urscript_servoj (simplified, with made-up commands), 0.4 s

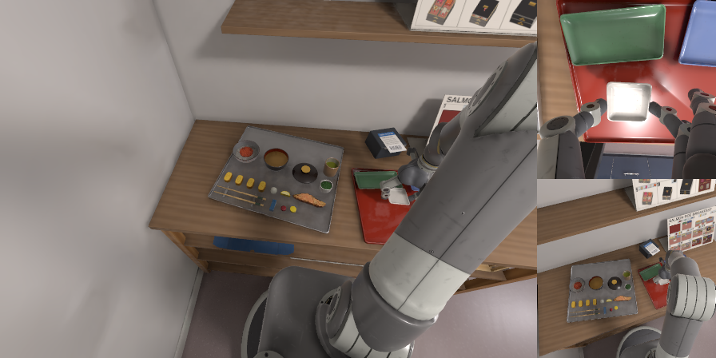R joints 18 25 -10 114 -6 49 41, 498 -211 82, 0 1 -100, 8 -100 -1, 68, tips 0 -44 176, 30 106 171, 0 47 178, -30 106 171. Torso joints 748. Base. Camera 11 170 767, 56 11 -82, 19 -98 0
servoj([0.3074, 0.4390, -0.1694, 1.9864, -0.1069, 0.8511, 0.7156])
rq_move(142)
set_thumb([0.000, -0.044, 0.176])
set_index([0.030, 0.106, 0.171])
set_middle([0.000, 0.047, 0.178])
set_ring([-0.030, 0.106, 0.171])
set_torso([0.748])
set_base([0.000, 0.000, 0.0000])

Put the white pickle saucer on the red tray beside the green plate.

servoj([0.3824, 0.5551, -0.1657, 1.8655, -0.0940, 0.8535, 0.6136])
rq_move(166)
set_thumb([0.000, -0.040, 0.175])
set_middle([0.000, 0.041, 0.178])
set_base([0.000, 0.000, 0.0001])
